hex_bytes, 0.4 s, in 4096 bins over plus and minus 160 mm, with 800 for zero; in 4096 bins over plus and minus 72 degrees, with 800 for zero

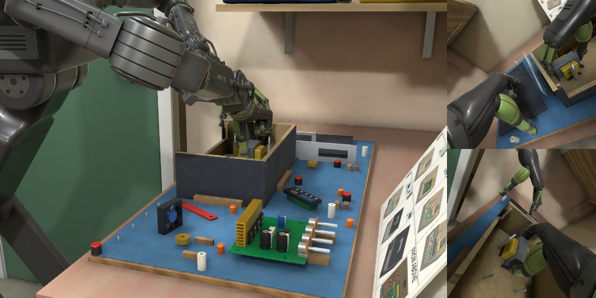R 64 332 1103, 17 97 18, 35 -23 91, 64, tips 15 6 125, 24 85 126, 6 86 126, -10 43 56, -22 41 51. L 50 300 1256, 17 98 -6, -94 18 29, 96, tips 15 12 123, 21 -106 124, 4 -106 125, -13 -107 122, -28 -104 102. Base. Camera 390, 0 29 96, 100 1 0

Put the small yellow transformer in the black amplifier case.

7F58067CA80080080037F7FE7CD7F48018327F580085E7F78047F68437FA7E3843800800800800800800000800800800800800800800800800800800800800800800800800800
